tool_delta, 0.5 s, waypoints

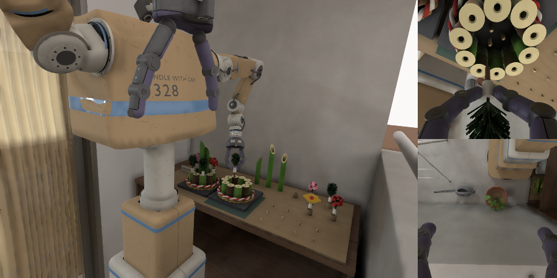R -34 25 310, 0 100 0, 59 0 81, 126, tips 0 -74 146, 0 74 147. L 145 378 1036, 0 91 -41, 100 0 1, 10, tips 0 14 146, 0 -13 147. Base. Camera 560, 1 23 97, 100 -5 0

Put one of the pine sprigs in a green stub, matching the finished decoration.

R500500500500500500500 L505463509514500531490t500491497i500514494 B500500500
